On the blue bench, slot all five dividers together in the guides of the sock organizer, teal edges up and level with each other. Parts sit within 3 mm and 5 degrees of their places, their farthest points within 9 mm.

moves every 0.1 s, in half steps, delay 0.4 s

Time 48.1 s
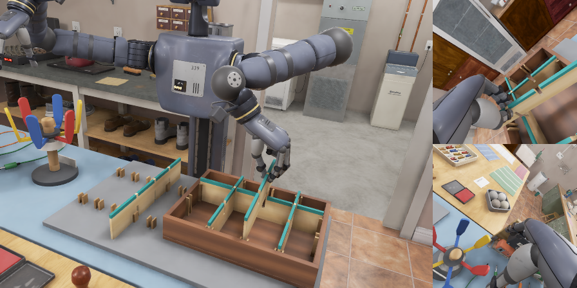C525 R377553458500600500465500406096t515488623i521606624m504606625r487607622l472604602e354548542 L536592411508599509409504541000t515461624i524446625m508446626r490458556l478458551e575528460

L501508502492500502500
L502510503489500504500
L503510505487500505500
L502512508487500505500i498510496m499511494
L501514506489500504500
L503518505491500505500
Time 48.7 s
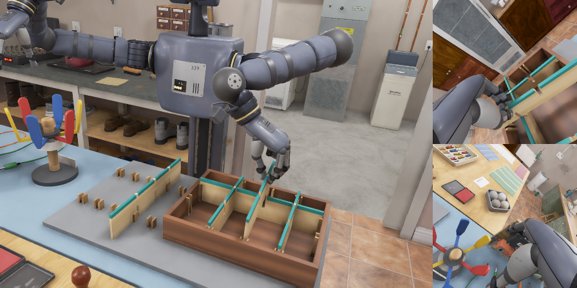C525 R377553458500600500465500406096t515488623i521606624m504606625r487607622l472604602e354548542 L536594411507600504409504540000t515461624i523446626m506447626r490457556l478458551e576528460

L503518505495500503500
L503514505
L503512505
hold
hold
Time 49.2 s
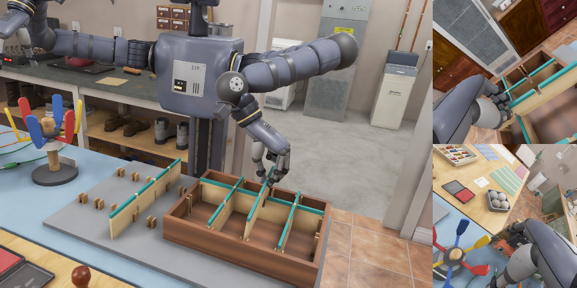C525 R377553459500600500465500406096t515488623i521606624m504606625r487607622l472604602e354548542 L537597412502600495409504540000t515461624i523446626m505447625r490457556l478458551e580530462

L503504505
L503496505
L505488504
L504482502t501479492e500490504
L501476502e498486505
L498476501e498486505
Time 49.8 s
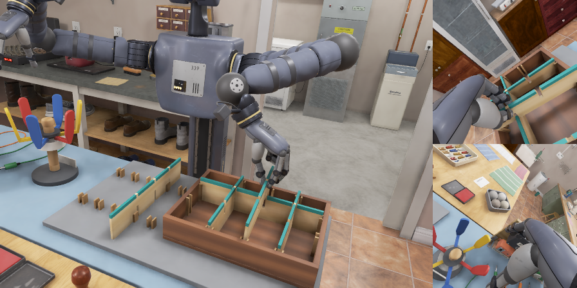C525 R377553458500600500465500406096t515488623i521606624m504606625r487607622l472604602e354548542 L537596412502600495409504540000t515461624i524446626m505447626r490457556l478458551e581530462

L498478501
L500480500
hold
L501494502
hold
